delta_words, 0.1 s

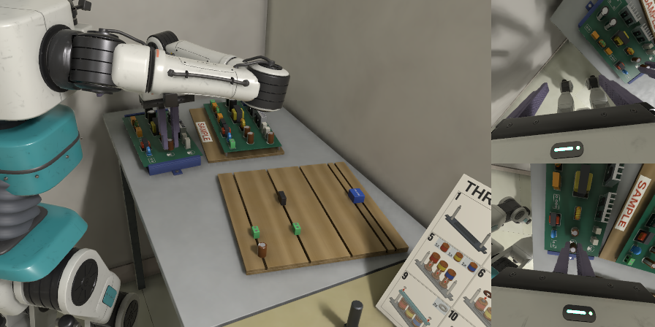R -181 581 1000, 0 100 0, 91 0 41, 16. L -433 467 1078, 0 100 0, 97 1 -23, 128. Base. Camera 643, 2 54 84, 100 -3 0

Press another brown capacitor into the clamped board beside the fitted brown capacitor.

R down 3 tipaway 0 close 16 L right 0
